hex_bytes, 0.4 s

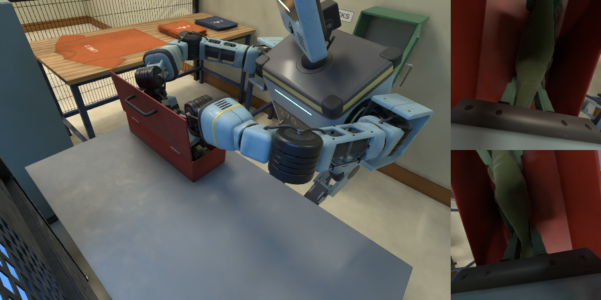R -165 573 745, 28 95 -14, -69 10 -72, 21. L -63 581 657, -9 96 26, 69 -13 71, 32. Base. Camera 610, 4 66 75, 100 -7 0

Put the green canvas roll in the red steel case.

7FB7F681D84B7F8828E577FA80C8197CE7F27EFCA0800800800
